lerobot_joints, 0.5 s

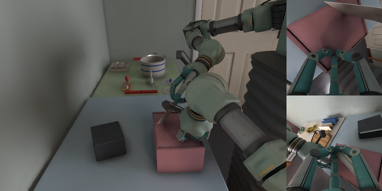R joints 73 41 -97 136 23 -62 -117, 466 2 222, 62 66 -42, 8 -59 -81, 0, tips 0 -7 146, 9 5 145, -6 5 146. L joints 48 34 -55 114 -137 98 -53, 431 55 114, 1 -50 -87, 2 -87 50, 11, tips 0 14 146, 11 -6 146, -12 -6 147. Torso joints 416. Base. Camera 553 559 509, 4 -90 -44, -100 -2 -5
{"right_j1.pos": 73.0, "right_j2.pos": 40.6, "right_j3.pos": -97.4, "right_j4.pos": 136.1, "right_j5.pos": 23.5, "right_j6.pos": -61.8, "right_j7.pos": -116.6, "right_grip.pos": 0, "right_thumb_x.pos": 0.0, "right_thumb_y.pos": -6.8, "right_thumb_z.pos": 146.0, "right_index_x.pos": 8.5, "right_index_y.pos": 4.6, "right_index_z.pos": 144.9, "right_middle_x.pos": -6.1, "right_middle_y.pos": 4.6, "right_middle_z.pos": 146.0, "left_j1.pos": 48.0, "left_j2.pos": 34.4, "left_j3.pos": -55.2, "left_j4.pos": 114.3, "left_j5.pos": -137.0, "left_j6.pos": 98.3, "left_j7.pos": -53.2, "left_grip.pos": 7, "left_thumb_x.pos": 0.0, "left_thumb_y.pos": 13.6, "left_thumb_z.pos": 146.5, "left_index_x.pos": 11.3, "left_index_y.pos": -6.0, "left_index_z.pos": 146.4, "left_middle_x.pos": -11.9, "left_middle_y.pos": -6.4, "left_middle_z.pos": 146.8, "t1.pos": 416.0, "forward.pos": 0.0, "left.pos": 0.0, "turn_left.pos": 0.0}

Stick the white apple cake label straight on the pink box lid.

{"right_j1.pos": 73.0, "right_j2.pos": 40.6, "right_j3.pos": -97.4, "right_j4.pos": 136.1, "right_j5.pos": 23.5, "right_j6.pos": -61.8, "right_j7.pos": -116.6, "right_grip.pos": 0, "right_thumb_x.pos": 0.0, "right_thumb_y.pos": -4.7, "right_thumb_z.pos": 144.9, "right_index_x.pos": 7.5, "right_index_y.pos": 4.5, "right_index_z.pos": 144.6, "right_middle_x.pos": -3.9, "right_middle_y.pos": 1.8, "right_middle_z.pos": 144.7, "left_j1.pos": 47.8, "left_j2.pos": 34.3, "left_j3.pos": -55.4, "left_j4.pos": 114.0, "left_j5.pos": -137.1, "left_j6.pos": 98.0, "left_j7.pos": -53.4, "left_grip.pos": 12, "left_thumb_x.pos": 0.0, "left_thumb_y.pos": 13.6, "left_thumb_z.pos": 147.0, "left_index_x.pos": 15.2, "left_index_y.pos": -11.5, "left_index_z.pos": 148.4, "left_middle_x.pos": -13.0, "left_middle_y.pos": -12.0, "left_middle_z.pos": 147.7, "t1.pos": 415.9, "forward.pos": 0.1, "left.pos": 0.0, "turn_left.pos": 0.0}
